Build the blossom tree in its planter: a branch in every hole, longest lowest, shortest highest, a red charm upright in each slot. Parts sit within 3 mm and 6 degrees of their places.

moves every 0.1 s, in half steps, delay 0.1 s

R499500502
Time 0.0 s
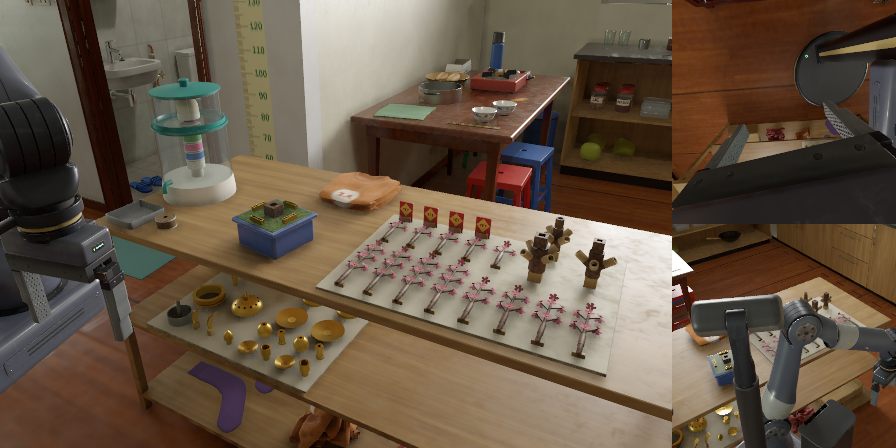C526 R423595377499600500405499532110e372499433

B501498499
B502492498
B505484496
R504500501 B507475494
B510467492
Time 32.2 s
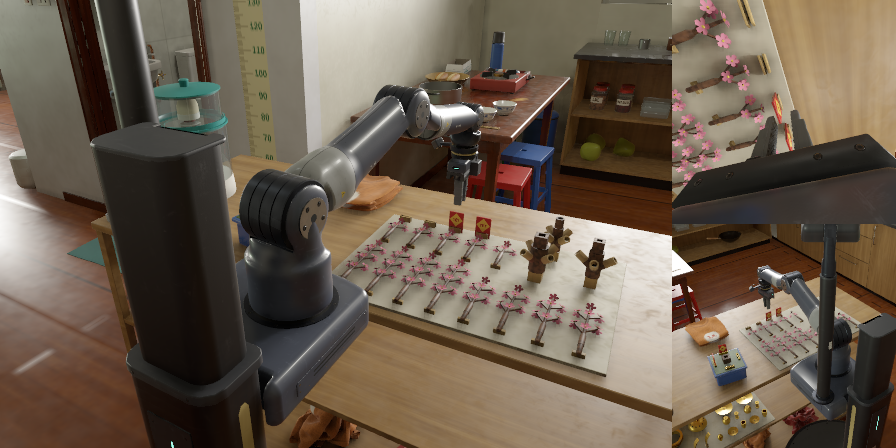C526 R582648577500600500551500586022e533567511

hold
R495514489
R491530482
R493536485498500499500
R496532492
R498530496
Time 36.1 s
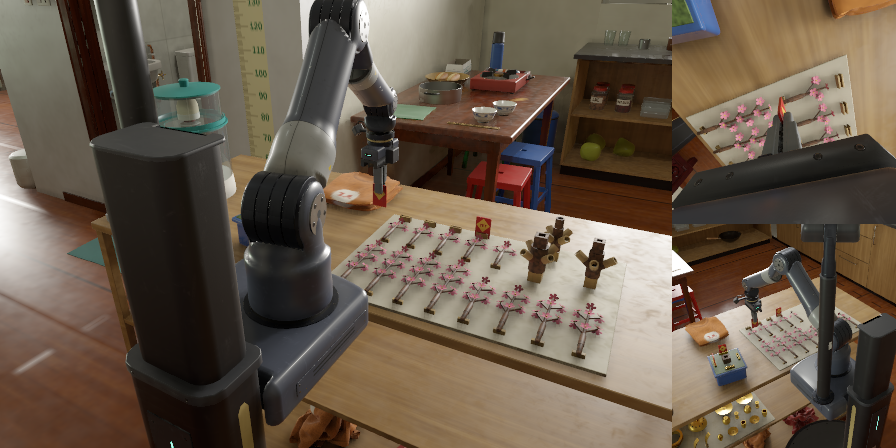C526 R524634566501600500557499582003e503525503

R374476481499506502500
R373478480499506502500
R374480478499506502500
R376486480500506500500
R373490480502506501500
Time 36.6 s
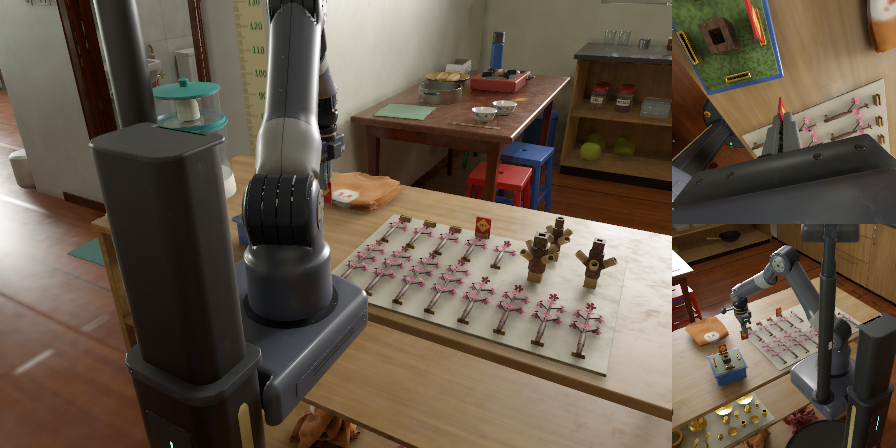C526 R489628561501600500562500579003e485515497

R374494478501506503500
R376500480499506502500
R380506480
R390510483499502502500
R420510486501502503500
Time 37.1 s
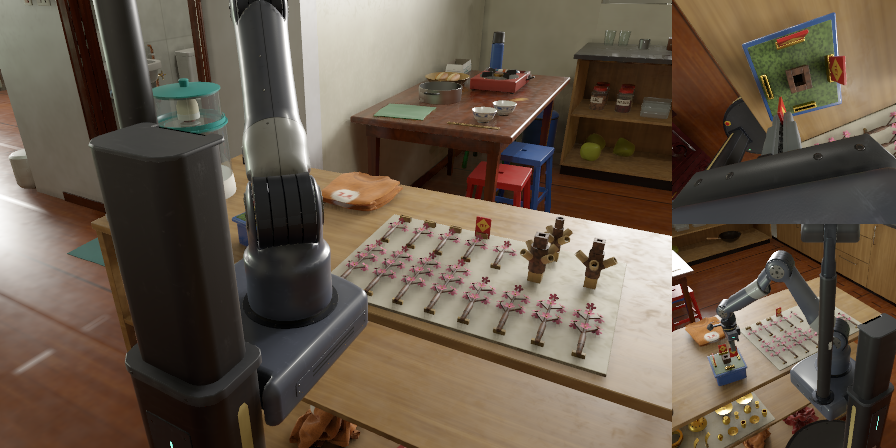C526 R455629556501600500565499576003e469514493

R448508491
R475504495
hold
hold
hold
hold
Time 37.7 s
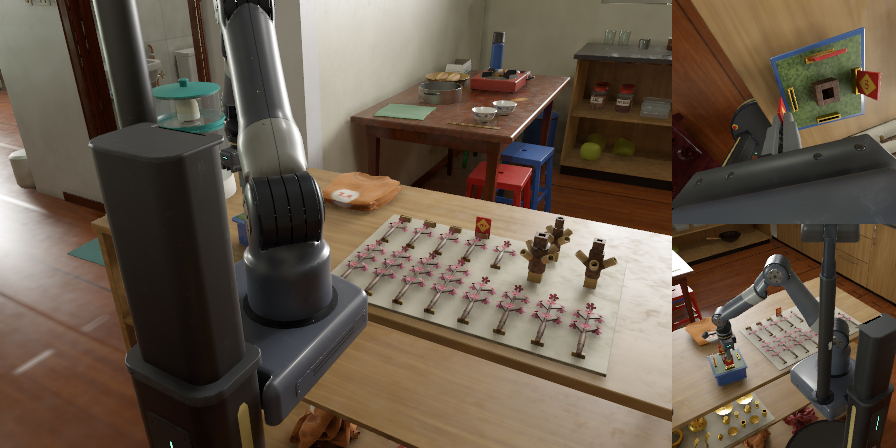C526 R445630554500600500566500575003e463515494

hold
R503498499
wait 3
R507508505498502499500
R514516512
R515518513
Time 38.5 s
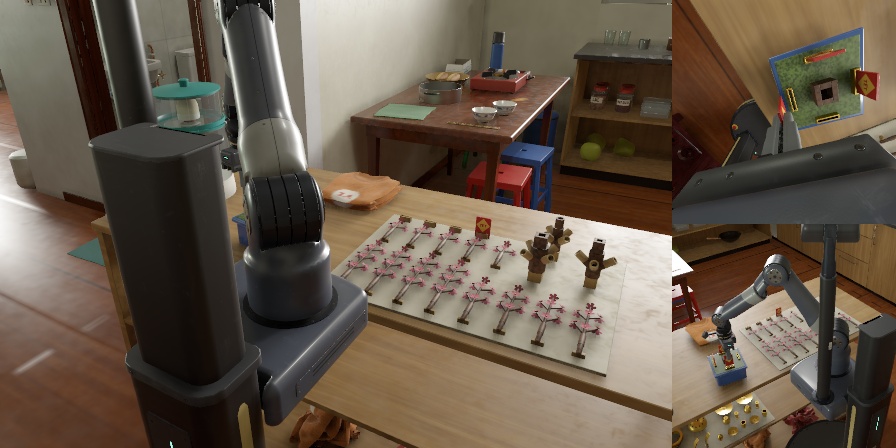C526 R445631555501600499566500575003e463516495

R514516512501500498500
R508514506
R503512502
R501508498500500500500
R501508498
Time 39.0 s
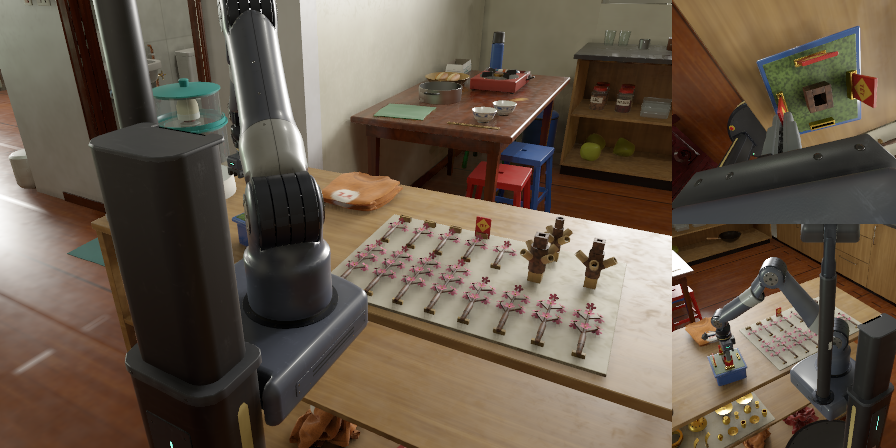C526 R448636558502600499567500574003e463519498

R501510498
R501508498
R501504498
hold
hold
